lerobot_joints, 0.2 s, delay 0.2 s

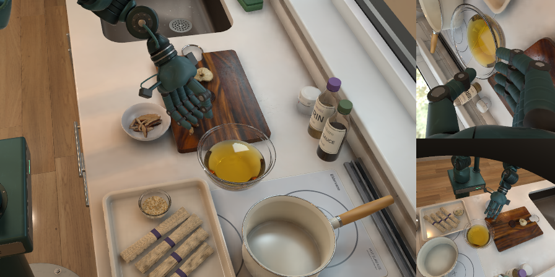R joints -27 25 112 49 22 -129, 586 21 139, 43 -56 -70, -43 56 -71, 29, tips 0 -25 144, 35 22 146, 12 22 146, -12 22 146, -35 22 146. Camera 357 -766 999, 20 62 -76, 97 -24 6
{"j1.pos": -26.8, "j2.pos": 25.2, "j3.pos": 112.3, "j4.pos": 48.8, "j5.pos": 22.1, "j6.pos": -128.8, "grip.pos": 23, "thumb_x.pos": 0.0, "thumb_y.pos": -24.6, "thumb_z.pos": 144.2, "index_x.pos": 34.5, "index_y.pos": 22.4, "index_z.pos": 146.3, "middle_x.pos": 11.5, "middle_y.pos": 22.4, "middle_z.pos": 146.3, "ring_x.pos": -11.5, "ring_y.pos": 22.4, "ring_z.pos": 146.3, "little_x.pos": -34.5, "little_y.pos": 22.4, "little_z.pos": 146.3}

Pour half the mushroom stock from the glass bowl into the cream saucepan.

{"j1.pos": -24.8, "j2.pos": 28.9, "j3.pos": 113.9, "j4.pos": 46.5, "j5.pos": 17.4, "j6.pos": -125.7, "grip.pos": 23, "thumb_x.pos": 0.0, "thumb_y.pos": -25.9, "thumb_z.pos": 144.1, "index_x.pos": 34.5, "index_y.pos": 22.8, "index_z.pos": 146.3, "middle_x.pos": 11.5, "middle_y.pos": 22.8, "middle_z.pos": 146.3, "ring_x.pos": -11.5, "ring_y.pos": 22.8, "ring_z.pos": 146.3, "little_x.pos": -34.5, "little_y.pos": 22.8, "little_z.pos": 146.3}
